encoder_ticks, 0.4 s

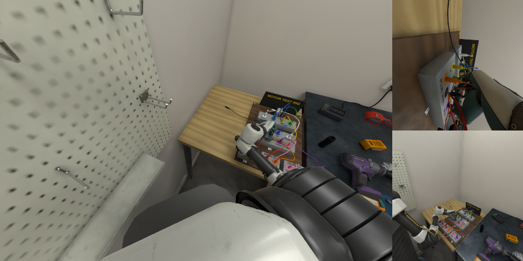R joints -14 34 101 -32 -87 32, 276 -568 72, -46 -66 -59, 79 -61 7, 0, tips 17 35 106, 20 56 109, 7 45 63, -10 43 56, -22 42 51. Torso joints 422. Base. Head -22 53. Camera 60 -33 666, 55 -22 -81, -37 -93 0
1884,2439,3194,1687,1058,2407,0,17,35,106,20,56,109,7,45,63,-10,43,56,-22,42,51,422,0,0,2048,1799,2655

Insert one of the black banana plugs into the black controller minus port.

1890,2431,3193,1681,1058,2402,0,20,52,96,23,39,97,7,44,63,-10,42,56,-22,42,51,422,0,0,2048,1799,2655
